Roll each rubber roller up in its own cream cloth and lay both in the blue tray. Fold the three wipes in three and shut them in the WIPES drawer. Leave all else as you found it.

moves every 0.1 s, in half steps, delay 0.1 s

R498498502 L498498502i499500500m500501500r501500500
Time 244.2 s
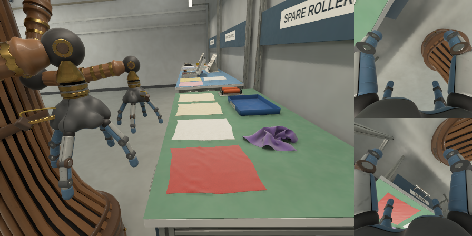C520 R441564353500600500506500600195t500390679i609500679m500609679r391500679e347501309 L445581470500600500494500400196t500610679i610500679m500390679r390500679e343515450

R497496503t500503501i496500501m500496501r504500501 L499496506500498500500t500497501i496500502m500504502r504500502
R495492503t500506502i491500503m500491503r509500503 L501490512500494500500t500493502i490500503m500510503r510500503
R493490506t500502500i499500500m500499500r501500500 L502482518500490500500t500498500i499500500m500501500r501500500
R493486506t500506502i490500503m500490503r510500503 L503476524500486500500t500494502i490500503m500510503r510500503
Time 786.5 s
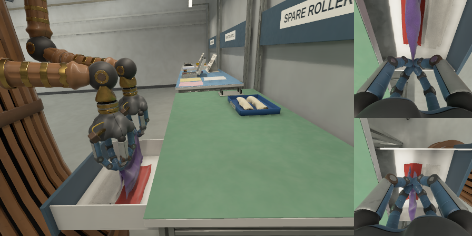C520 R448581375500600495431504572003t500488676i510499674m502511675r487500676e352488347 L450581435500600505427504431004t500514676i512500675m501491673r490501674e353487460

R504454500 L504454502
R506452500500502500500 L506452500
R510450501500504500500 L510450499500504498500
R512448501500506500500 L516450499500508498500
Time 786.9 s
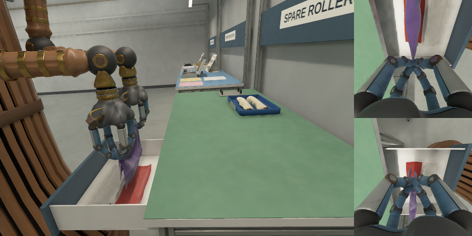C520 R450571375500600495432504573003t500488675i510499674m502511675r487500676e351488347 L452571435501600505427504432004t500514676i512500675m501491673r490501674e352487460

R516448499500510502500 L526448501500510498500
R520448499500512502500 L536448500500510498500
R524450501500512500500 L546450500500512498500
R526452501500512500500 L552452497498512498500
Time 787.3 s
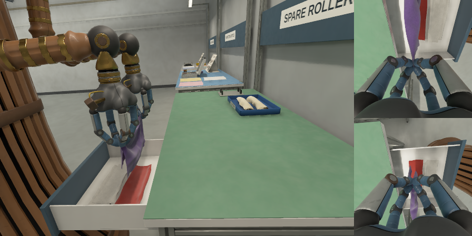C520 R454560375499600495437503578003t500488675i510499674m502511675r487500676e354488348 L459560435503600505422505437004t500514676i512500675m501491673r490501674e355487461

R526454501500512500500 L558454497498512498500
R526460501498512502500 L558458497500512496500
R526466503500512500500 L556466497500514496500
R524472503500516500500 L556472497500514498500
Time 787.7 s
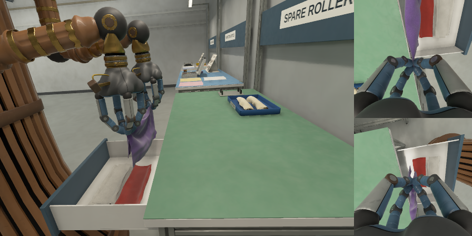C520 R460550375498600495445503583003t500488675i510499674m502511675r487499676e360488349 L472550434506600504417507445004t500514676i512499675m501491673r490501674e367488464

R522476503500518500500 L554476495500518498500
R520480505502520498500 L556478493500522496500
R518482507502522498500 L558480493500522496500
R518482507502524498500 L560482491500522496500
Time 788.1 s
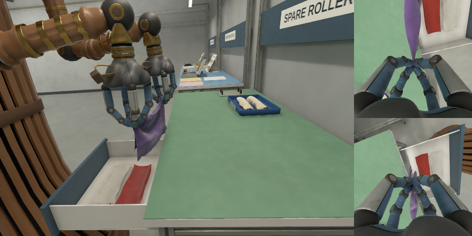C520 R465546376499600496458503591003t500488675i510499674m502511675r487499676e366488351 L485545433508600503410509458004t500514676i512499675m501491673r490501674e380488466

R518484509502524498500 L562482489500522496500
R518484509502522498500 L564484489500524496500
R519486511502522498500 L563484487502524496500
R519486513502522498500 L563486485502522496500m499509495
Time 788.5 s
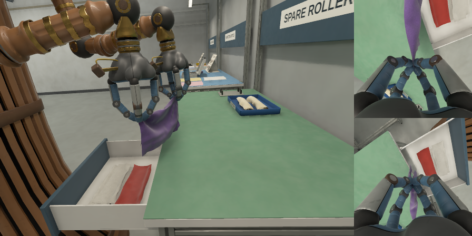C520 R470542378500600498474502597003t500488675i510499674m502511675r487499676e370488352 L499542431511599502404511475004t500514676i512499675m501491673r490501674e394486469

R519486515502522496500 L563486485500522494500
R519488515502522496500 L561486485500522494500
R519490517502524498500 L557486485500522496500e565476511
R519490519502524498500 L557488483500524496500i489500494
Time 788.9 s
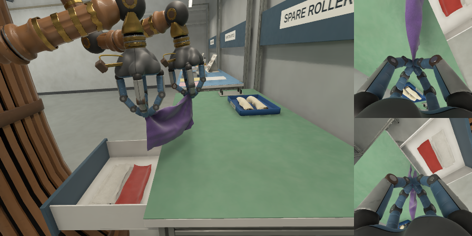C520 R475540382501600499492501600003t500488675i510499674m502511675r487499676e374488353 L513540427514599502401514492003t500514676i512500675m500492673r489501674e407482470

R521490519502522498500 L555488485500524496500
R521490519502522498500 L551488485500522496500
R523488519502522498500 L547488488500522496500
R521490519502522498500 L545488488500522494500
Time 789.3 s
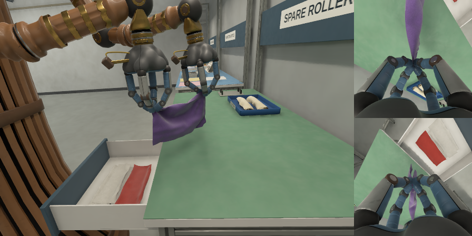C520 R480538386503600500509500600003t500488675i510499674m502511675r487499676e379487354 L526538424516599500402516509003t500514675i513499675m500492673r490501674e420476471

R521490519504520498500 L543488488502520494500
R521490521504518498500 L542488490502520496500
R521490523504520498500 L542490490502520496500
R523490525504520498500 L542490490502520494500
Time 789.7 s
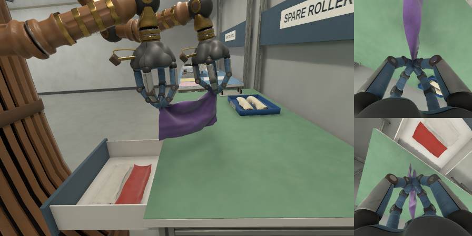C520 R485536390504600501525498597003t500488675i510499674m502511675r487499676e385486356 L536536421519598498405518525003t500514675i513499675m500492673r490501674e429471471

R523492527504518498500 L540490490502518494500
R521492527504518498500 L538490492502518496500
R521490527504520498500 L534490494502518496500
R519494527502518500500 L532490492502518496500
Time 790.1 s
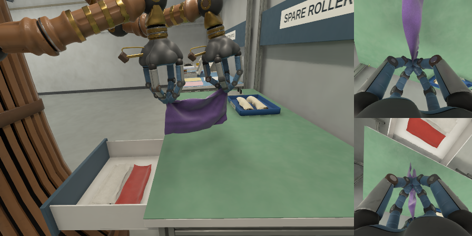C520 R491535397505600503539495592003t500488675i510499674m502511675r487499676e390485358 L546534419521598497410521539003t500514675i513499675m500492673r490501674e437466470

R517494525502516500500 L528492493502516496500
R515494523504514498500 L526494493502516496500
R515494521504514498500 L522494495502514496500
R513494521502512500500 L518494497502512496500
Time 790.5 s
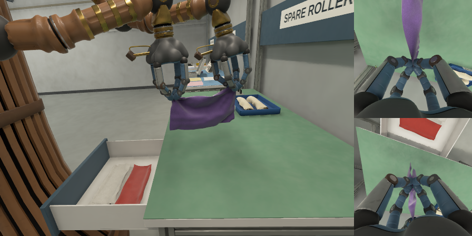C520 R495534402506600504550493586003t500488675i510499674m502511675r487499676e395483360 L552533418523597496416522550002t500514675i513499675m500492673r490501674e442461469

R511496519502510500500 L516494497500510498500
R509496518502510498500 L512494497500508498500
R507496514502508498500e511494515 L510496495500508498500
R505496510502506500500 L508496498502506498500
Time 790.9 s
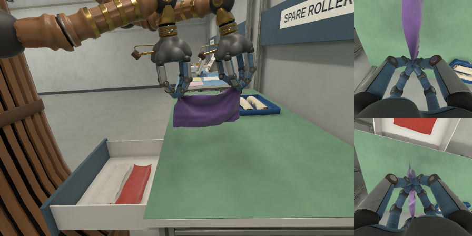C520 R498533406507600505557492582002t500489675i510499674m502511675r488498676e398482362 L556532417524597495420523556002t500514675i513499675m500492673r490501674e445459468

L504496498502504498500
L498496498
hold
R498498500
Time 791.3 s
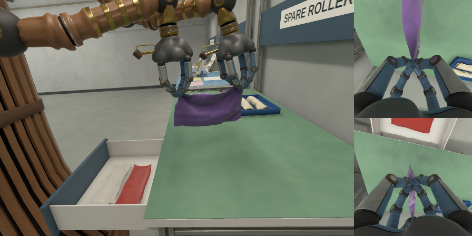C520 R499533407507600505558492581002t500489675i510499674m502511675r488498676e399482364 L557532417525597495422523558002t500514675i513499675m500492673r490501674e446457468

hold
hold
R498502500 L498500500
R498510498e506510502 L498510500e510502499
R498526498e506526502 L496526498e510520499
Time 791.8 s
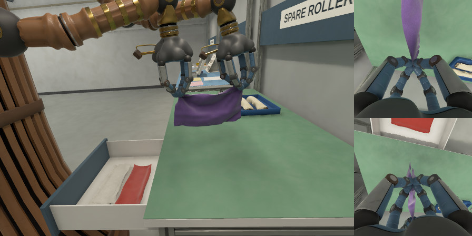C520 R499533408507600505558492581002t500489675i510499674m502511675r488498676e399482364 L557532417525597495422523558002t500514675i513499675m500492673r490501674e446458468

R498540500e506538500 L496540500e508532498
R498550500e504540500 L498548500e506536494
R498550498e504540502 L498548500e506534494
R498540498e504538502 L496542500e506534496
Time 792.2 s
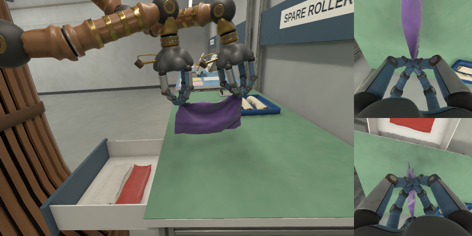C520 R499542408507600505558492581002t500489675i510499674m502511675r488498676e399489364 L557541417525597495422523558002t500514675i513499675m500492673r490502674e446465468

R496536500e506538502 L496536500e506534496
R496538500e506538502 L496536500e508534496
R498536498e506538502 L498534500e508534496
R498522498e508536502 L498522500e508532498
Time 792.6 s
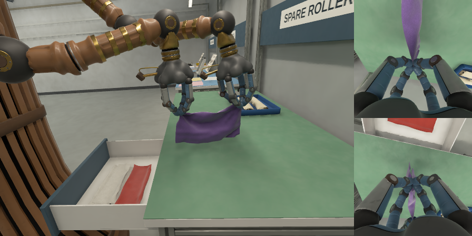C520 R499550408507600505558492581002t500489675i510499674m502511675r488498676e398498364 L557549417525597495422523558002t500514675i513499675m500492673r490502674e446474468

R498508500
hold
hold
hold
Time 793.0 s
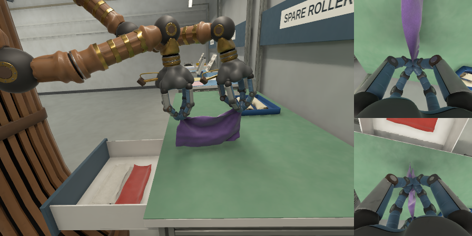C520 R499554407507600505558492581002t500489675i510499674m502511675r488498676e399503364 L557553417525597495422523558002t500514675i513499675m500492673r490502674e446479468

L498500498
hold
hold
hold
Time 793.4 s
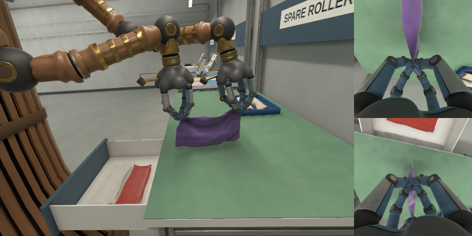C520 R499554407507600505558492581002t500489675i510499674m502511675r488498676e399503364 L557553417525597495422523558002t500514675i513499675m500492673r490502674e446478468

hold
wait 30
R496502504 L496502506
R495504510 L497506510
R495508516 L495508514
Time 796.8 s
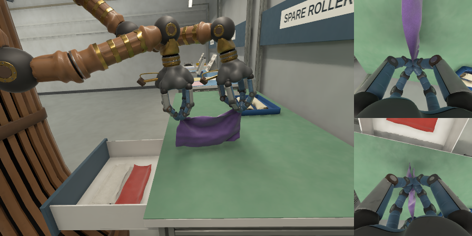C520 R499555408507600505558492581002t500489675i510499674m502511675r488498676e399503364 L557554417525597495422523558002t500514675i513499675m500492673r490502674e446479468

R495510520 L495510518500500502500
R495514522 L495514522
R493516526 L493516526502500500500
R494518530500500502500 L491518528
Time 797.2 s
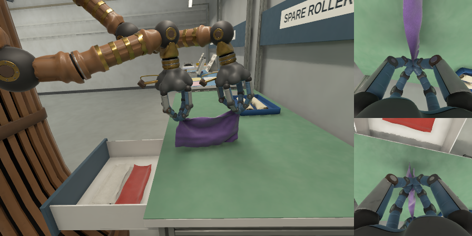C520 R498557412507600505558492581002t500489675i510499674m502511675r488498676e399503365 L557556421524597495422522558002t500514675i513499675m500492673r490502674e445479470

R494518532 L492518530502500502500
R494518532 L492520532
R492518532500500500500 L492520532
R492518532 L492518532
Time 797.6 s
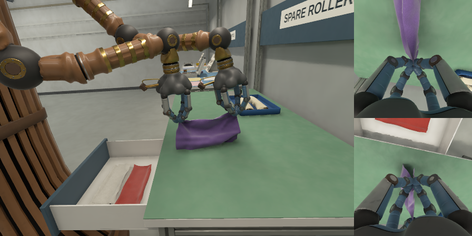C520 R497561418505600505558493581002t500489675i510499674m502511675r488498676e400502368 L556560427523597496422521559002t500514675i513499675m500492673r490502674e443481472

R492518534500500500500 L494516534502500500500
R494518532500500502500 L494518534502500502500
R496518532 L492520532
R494518532 L492518532
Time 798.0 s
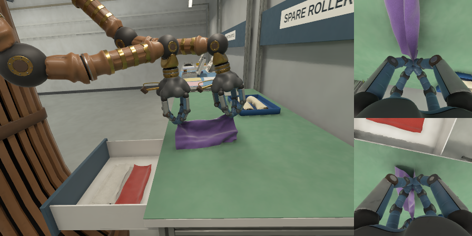C520 R496566427504600504559494581002t500489675i510499674m502511675r488498676e402500371 L554566436523597497422520559002t500514675i513499675m500492673r490502674e441483475

R492518534 L492518532502500500500
R492518534502500502500 L492516532
R492518532 L492518534502500502500
R494518532500500500500 L494520534
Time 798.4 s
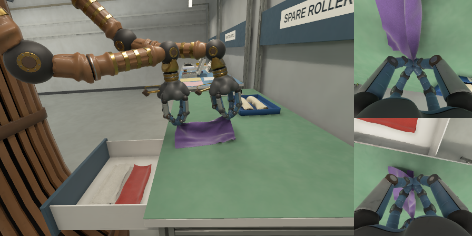C520 R494571435503600505559494581002t500489675i510499674m502511675r488498676e405499374 L553570443522598498422519559002t500514675i513499675m500492673r490502674e439484478

R494520534500500500500 L494520532
R494520534 L492518534502498500500
R492518532 L492516534
R494514532500500500500 L492516534502500502500
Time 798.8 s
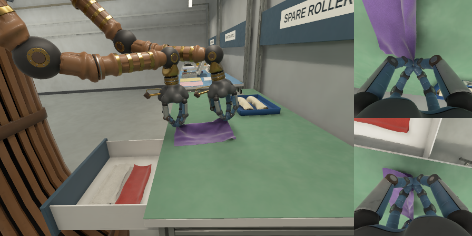C520 R494575442502600504559495581002t500489675i510499674m502511675r488498676e407497378 L552575450521598498421518559002t500514675i513499675m500492673r490502674e438485480

R492514534500500502500 L492516534
R492514536 L492514534
R494512534 L492514534502500500500
R494512532 L492510534
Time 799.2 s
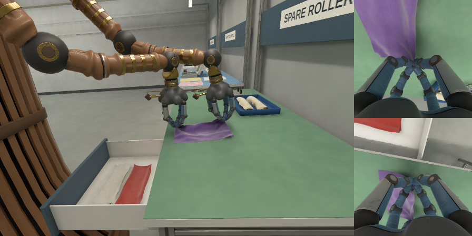C520 R492580451501600504559496581002t500489675i510499674m502511675r488498676e410494383 L551579459520598499421517559002t500514675i513499675m500492673r490502674e437486482

R494508530500500502500 L494508530502500502500
R493506526 L493506526
R495504522 L495504522
R493504516 L495504518
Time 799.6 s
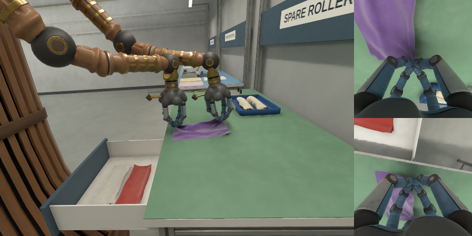C520 R491582458500600503559497581002t500489675i510499674m502511675r488498676e413490388 L550582466519598500421515559002t500514675i513499675m500492673r490502674e436486484

R497502512 L495502512
R498500506
hold
L498496500
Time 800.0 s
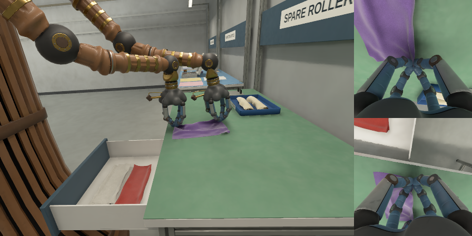C520 R491583461500600503559497581002t500489675i510499674m502511675r488498676e415488390 L549583469519598500421515559002t500514675i513499675m500492673r490502674e436486485

hold
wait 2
R496498496
L496496496
hold
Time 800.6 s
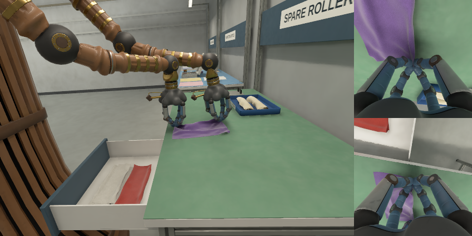C520 R491583461500600504559497581002t500489675i510499674m502511675r488498676e414489390 L549583470519598500421515559002t500514675i513499675m500492673r490502674e436486485

hold
hold
R498500498 L498498498
R498502500 L498500498
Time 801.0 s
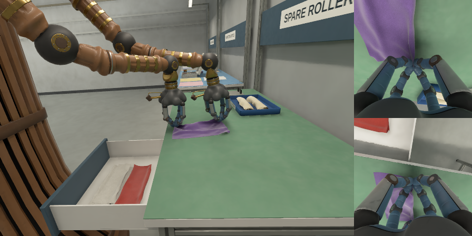C520 R491583461500600504559497581002t500489675i510499674m502511675r488498676e414489390 L549583469519598500421515559002t500514675i513499675m500492673r490502674e435486485

R498502500i491501495m498489494r512502493 L498502498
R498500500t500505497 L498502500i489501493
R498502498t500502499i495501498m498493497r507502496 Lt500496498i493501496m500504498r505498497
Rt500495502i504501502m498503501r498502500 L496500500t500503502i503501501m500493503r495498502
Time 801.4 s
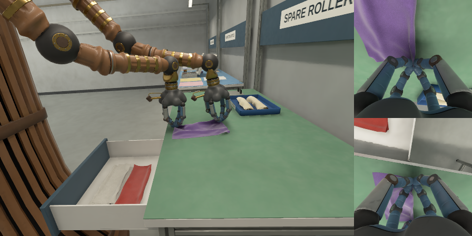C520 R491584461500600504559497581002t500489675i510499674m502511675r488498676e415488390 L549584470519598500421515559002t500514675i513499675m500492673r490502674e436486485

R496500498t500490503i511501504m498510503r491502503 Lt500508503i509501503m500487505r489499504
Rt500491503i511501504m498512503r490502503 Lt500509504i510501504m499487505r489499505
R498498500r491501503 Lt500506502r492500503
Rm500504501r496500501 Li503500501
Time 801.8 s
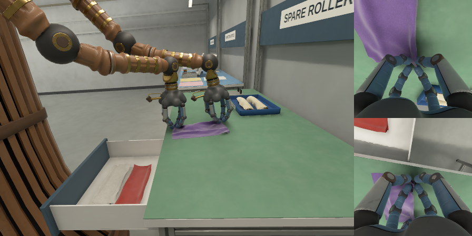C520 R491585461500600504559497581019t500480678i519500678m500518678r481500678e415488391 L549584470519598500421515559019t500520678i519500678m500482677r481500677e436486485

R498498498t500499500
Rt500497500i503500500m500502500r498500500 Lt500502500i502500500m500497500r497500500
Rt500496500i504500500m500503500r497500500 L498498500t500503500i503500500m500496500r497500500
Rt500497500
hold
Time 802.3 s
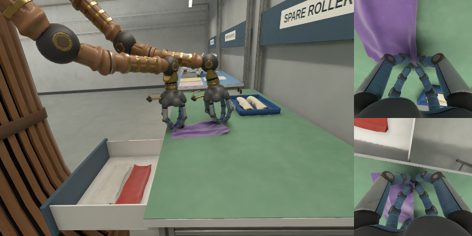C520 R491585461500600504559497581028t500476679i524500679m500524679r476500679e415488391 L549584470519598500421515559028t500524679i524500679m500476679r476500679e436486485

Rt500498500i503500500m500503500r497500500 Lt500502500i503500500m500498500r497500500
Rt500497500i503500500m500503500r496500500 Lt500503500i504500500m500497500r496500500
R498498498r497500500 Lt500503500
hold
